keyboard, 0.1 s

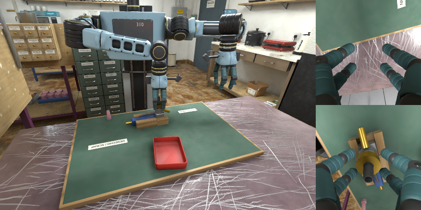R 9 326 633, 1 100 1, 4 1 -100, 38, tips 19 -27 131, 19 27 131, -19 27 131, -19 -28 131. L 274 235 642, 8 100 0, -2 0 100, 41, tips 19 29 131, 19 -29 131, -19 -29 131, -19 29 131. Base. Camera 435, 1 47 88, 100 -1 0

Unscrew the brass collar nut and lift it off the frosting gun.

R> e12 x1
